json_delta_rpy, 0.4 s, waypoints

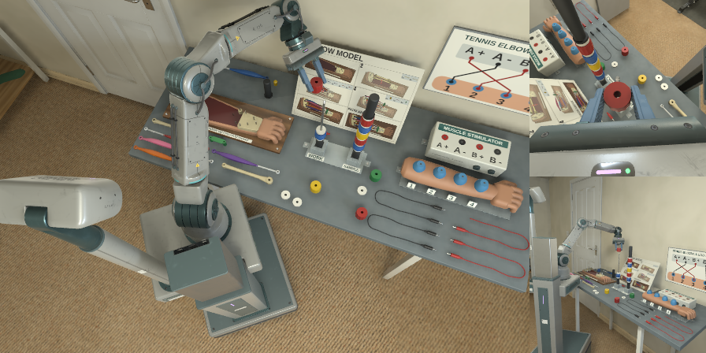R 288 -460 366, -68 -20 -71, -28 96 0, 39. Base. Camera -359 -167 1324, 39 -5 -92, -30 -95 -8

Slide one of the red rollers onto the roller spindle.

{"arm": {"position": {"x": -34.7, "y": -9.7, "z": -0.1}, "rotation": {"roll": -0.1, "pitch": 0.0, "yaw": 0.0}, "grip": 0.26}, "base": {"forward": -0.3, "left": 0.0, "turn_left": 0.0}}
